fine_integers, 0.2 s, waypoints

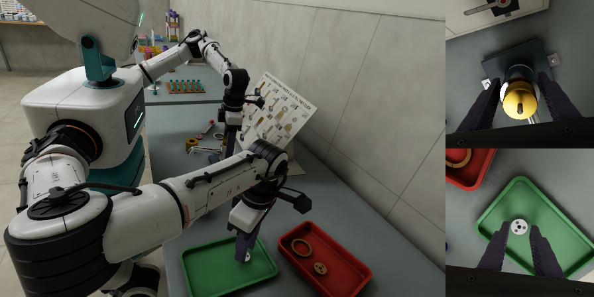R 447 -307 36, 0 0 -100, -61 -79 0, 34. L 429 61 67, 0 0 -100, 5 -100 0, 62. Base. Camera 329 -649 530, 10 84 -53, 99 -6 9
44661,-30675,3609,-29710,10061,-13,3379,42875,6127,6682,31375,717,-14,6238,0,0,0

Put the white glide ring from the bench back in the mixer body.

44655,-30681,3675,-29708,10061,-15,3379,42892,6115,11750,31357,770,-113,6238,33,1,4
